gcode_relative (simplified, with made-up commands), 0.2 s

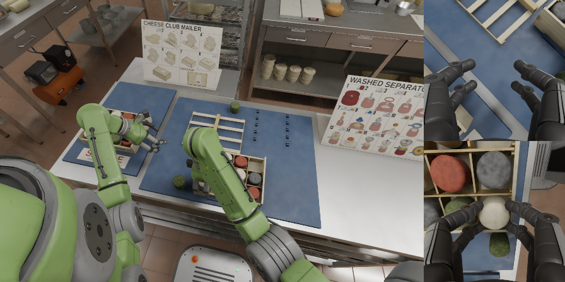R 365 98 74, 0 0 -100, -100 1 0, 30, tips 19 -23 146, 18 23 146, -18 23 146, -18 -23 146. L 484 318 109, 38 -39 -84, -71 -70 0, 55, tips 19 35 147, 18 -36 147, -18 -36 147, -18 36 147. Base. Head 12 56. Camera 102 16 741, 55 11 -83, 21 -98 0

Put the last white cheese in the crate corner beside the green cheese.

T1 G91 G1 X0.1 Y0.8 Z-8.0 A0.0 B0.0 C0.0 S14.9
T1 M100 (thumb) 0.1 -1.1 0.0
T1 M100 (index) 0.0 1.6 0.3
